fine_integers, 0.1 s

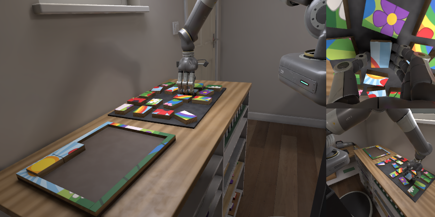R 421 -538 34, 2 3 -100, 34 94 4, 51, tips 0 -39 176, 30 36 178, 0 36 178, -30 36 178. Base. Camera 448 625 385, 10 -93 -36, -99 -7 -8
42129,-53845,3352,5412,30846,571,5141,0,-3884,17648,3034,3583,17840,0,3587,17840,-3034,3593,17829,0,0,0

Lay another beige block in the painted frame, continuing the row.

42139,-53818,3330,5417,30840,585,3379,0,-1622,17011,3034,2437,17600,0,2443,17601,-3034,2452,17589,2,0,-2
